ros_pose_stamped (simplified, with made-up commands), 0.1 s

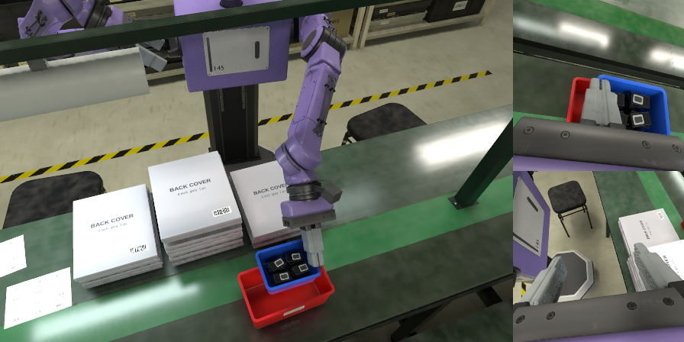R 334 -214 1114, 4 76 -65, 100 2 8, 94. L 804 37 909, 77 1 -64, 10 -99 10, 1. Camera 1089 -145 1562, -63 13 -77, 21 98 0
right_pose: {position: {x: 0.3341, y: -0.2139, z: 1.1140}, orientation: {x: -0.622, y: -0.661, z: -0.319, w: 0.272}}
right_gripper: {position: 0.0940}
left_pose: {position: {x: 0.8037, y: 0.0375, z: 0.9088}, orientation: {x: 0.903, y: 0.067, z: 0.424, w: 0.027}}
left_gripper: {position: 0.0015}

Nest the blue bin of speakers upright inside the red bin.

right_pose: {position: {x: 0.3333, y: -0.2131, z: 1.1145}, orientation: {x: -0.622, y: -0.661, z: -0.320, w: 0.272}}
left_pose: {position: {x: 0.8109, y: 0.0314, z: 0.8976}, orientation: {x: 0.900, y: 0.087, z: 0.427, w: 0.018}}
left_gripper: {position: 0.0004}
